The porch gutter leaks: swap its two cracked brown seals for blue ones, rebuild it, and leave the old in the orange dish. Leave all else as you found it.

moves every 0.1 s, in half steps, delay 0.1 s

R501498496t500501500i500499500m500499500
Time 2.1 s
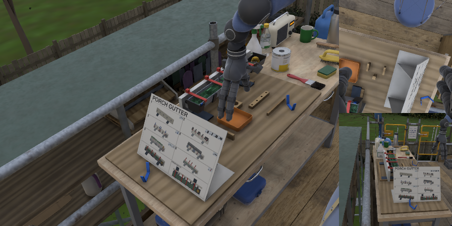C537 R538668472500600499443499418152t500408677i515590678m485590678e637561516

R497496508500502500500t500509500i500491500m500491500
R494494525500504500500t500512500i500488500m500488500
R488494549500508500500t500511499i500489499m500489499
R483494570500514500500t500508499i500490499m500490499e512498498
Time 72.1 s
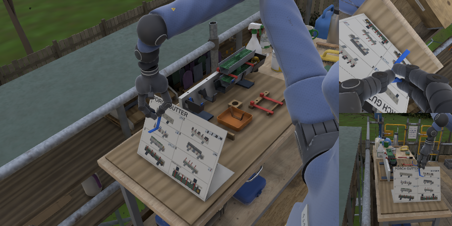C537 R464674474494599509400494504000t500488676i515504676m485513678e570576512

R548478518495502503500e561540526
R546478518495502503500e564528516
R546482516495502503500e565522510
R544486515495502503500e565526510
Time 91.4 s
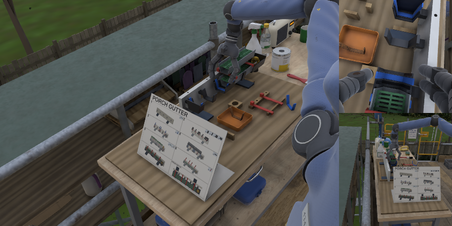C537 R540717594469590470422494562085t500446677i515551678m485556678e623608522

R538424555520510477500t500500501i500502500m500498500
R549452573520510477500
R555478584520510475500t500498500
R559496586520510475500e427496513
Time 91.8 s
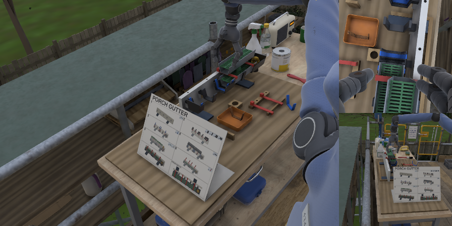C537 R548699606484598486426497567079t500448677i515550678m485550678e616596519

R554508580520508479500e433506515
R542516555514506486500e449512514
R525522530509504491500e462512512
R512516512e472512510
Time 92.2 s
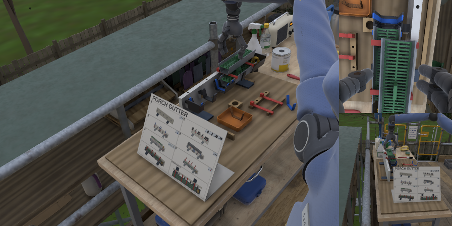C537 R559700623498600498430500572080t500448676i515551678m485550678e605594521

R506504501e482514509
hold
hold
hold
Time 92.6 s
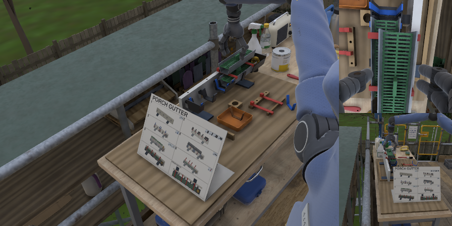C537 R561702625500600500431499572081t500448676i515551678m485550678e604594521

hold
R501510496
R499520496
R501526496
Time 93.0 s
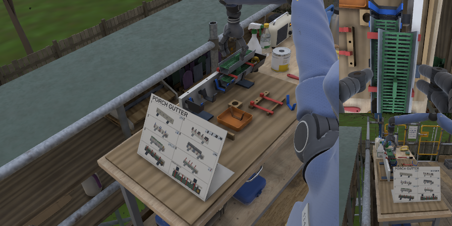C537 R560703625500600501431499572081t500448676i515551678m485550678e604594521

R503522496t500504500i500496500m500496500
R503514496t500510500i500490500m500495500
R501508496t500505500i500495500m500495500
Rt500500501i500499500m500495500
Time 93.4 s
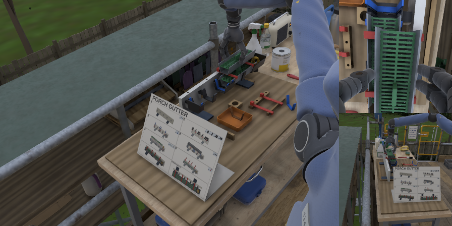C537 R560709625500600501431499572072t500452677i515546678m485547678e605597522

Rt500508499i500494499m500495499
Rt500525495i500481497m500483498
Rt500540488i500470494m500472494
Rt500543485i500466492m500467492
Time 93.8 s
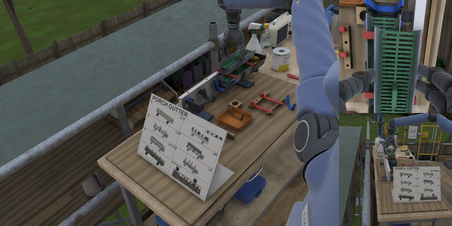C537 R560710625500600501431499572068t500455676i515545678m485545678e605598522

Rt500544485i500464491m500465492
Rt500543485m500465491
Rt500542486
Rt500541486i500465491m500466492
hold
R503494494
Rt500540487i500466492m500467492
hold
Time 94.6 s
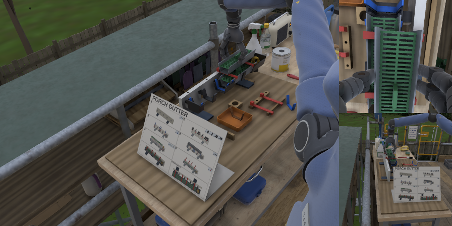C537 R560710625500600501431499572066t500456676i515545678m485545678e605597522

hold
R499480492
R492468485
R475468464
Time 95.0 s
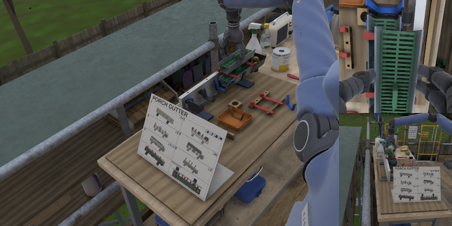C537 R560708625499600501431499572066t500456676i515545678m485545678e605597522

R455474440
R441482424
R436488417
R433492412
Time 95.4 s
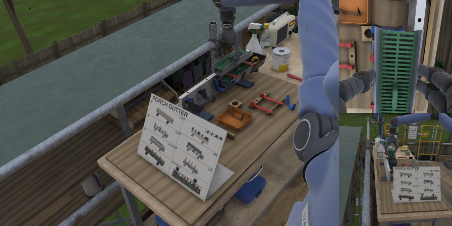C537 R549704612500600501431499572066t500456676i515545678m485545678e610592519

R433496412e496500501
R433496414498498500500
R433496414
R433498414e476486498
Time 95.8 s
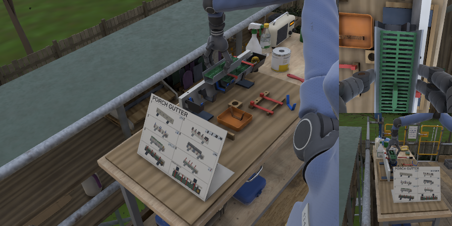C537 R536704596500600501430499572066t500456676i515545678m485545678e613589517

R435502415e472482498
R437506415e477502506
R440514421e481522515
R458522447
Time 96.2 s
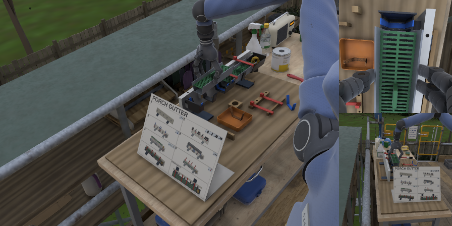C537 R520705575500600501430499572066t500456676i515545678m485545678e610586516

R478522470
R494514487
hold
hold
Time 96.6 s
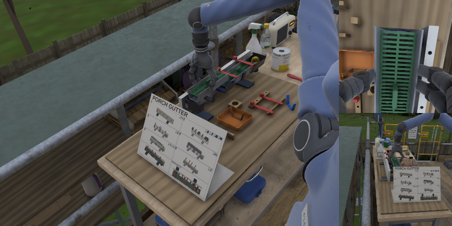C537 R515710570500600500430500572066t500456676i515545678m485545678e608589518

hold
R503506496502500500500
R501518496504500499500
R501532496
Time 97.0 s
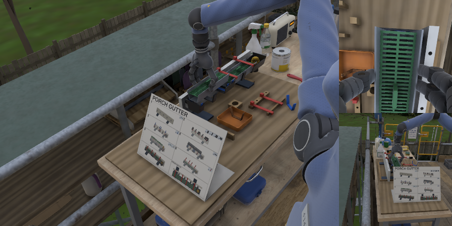C537 R515711570500600501430499572066t500456676i515545678m485545678e609590518

R501540496
R503540496
R501534496
R501526496
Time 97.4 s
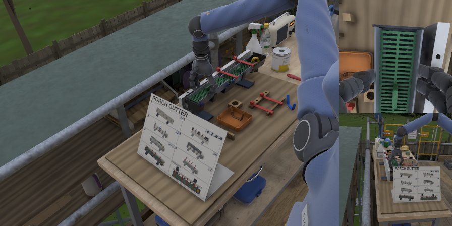C537 R515720570500600501430499572066t500456676i515545678m485545678e607594520

R503518496t500530492i500474495m500475495
R503506496t500511498i500491499m500491499
R503502496t500499500i500501500m500501500
Rt500498500i500502500m500502500
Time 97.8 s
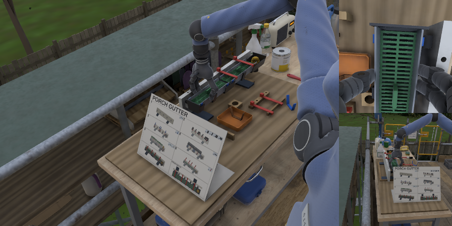C537 R515724570500600502430498572068t500455676i515546678m485546678e607596521

Rt500497500i500503500m500503500
Rt500496500i500504500m500504500
Rt500494500i500505500m500506500
Rt500495501i500506501
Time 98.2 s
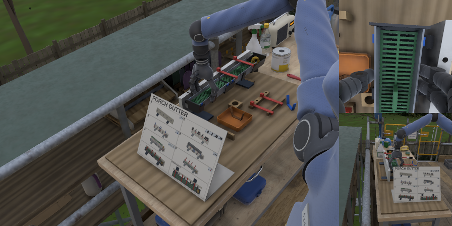C537 R515725570500600502430499572073t500452676i515548678m485548678e607597521

Ri500506501m500506501
Rm500506501
R500496500i500506500
R500494500m500505500
R500492500m500506500
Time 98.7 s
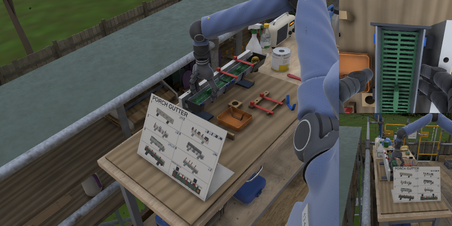C537 R515724569500600502430499572081t500447677i515550678m485551678e607596521

Ri500506500
hold
hold
R498482500
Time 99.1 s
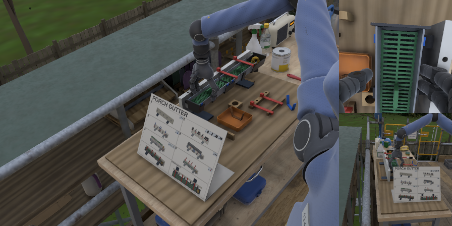C537 R515724569500600502430499572082t500447677i515552678m485552679e607596521

R500468500t500504500i500499500m500499500
R506460499t500512500i500489500m500489500
R514460498500498500500t500512500i500489500m500489500
R536466500500492500500t500512500i500488500m500488500
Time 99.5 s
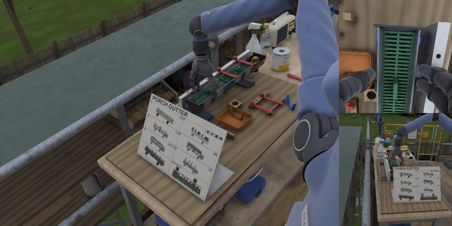C537 R515719570500600502430499572077t500451677i515551678m485551679e608594520

R561478502500486500500t500512500i500488500m500488500
R578484505500480502500t500512500i500488500m500487500e536468475
R588490506498476500500t500513500i500487500m500487500e537466472
R592492507500472500500t500506500i500487500m500487500
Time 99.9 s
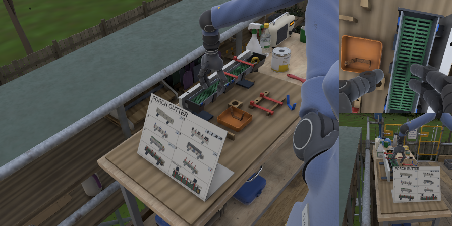C537 R526714571500600502423498564046t500467677i515536679m485536679e616586515

R590496506500472500500t500506500i500494500m500494500
R592496507500472500500i500494500m500493500
R592500507500472500500t500505499i500496499m500496499
R590506506500472500500t500513496i500490497m500490497
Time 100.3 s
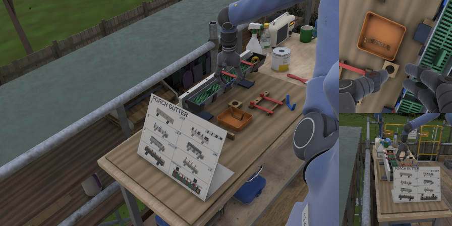C537 R546714573499600502412499547027t500476677i515525679m485525679e626579507

R588516506500472498500t500501500i500498500m500499500
R584528505500472498500t500497501
R576540504498472500500i500503501m500503501
R566554505500472500500
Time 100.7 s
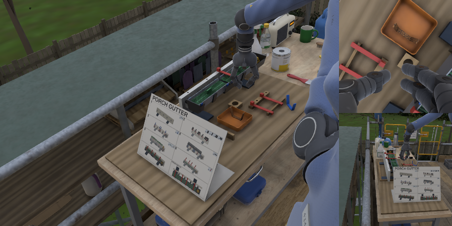C537 R565718574500600501404499527018t500480676i515520678m485520678e633575502

R552566502500474500500
R536574500500476500500
R522572500500480500500
R511558498502488498500
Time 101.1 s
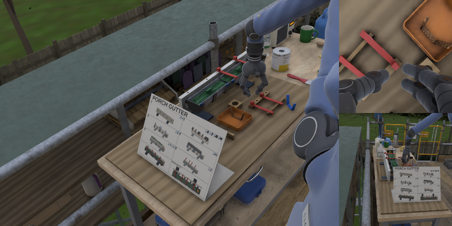C537 R577734576499600500400499506022t500477677i515522678m485521678e634579503

R505538497502494498500
R501516496
hold
R502496498
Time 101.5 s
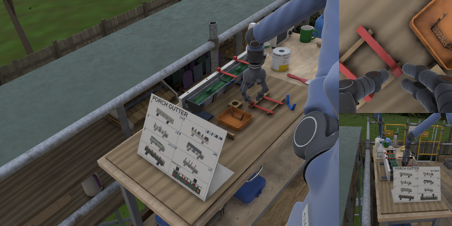C537 R577742576500600501400500501022t500477677i515522678m485521678e633583507

hold
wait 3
R500498500
hold
hold
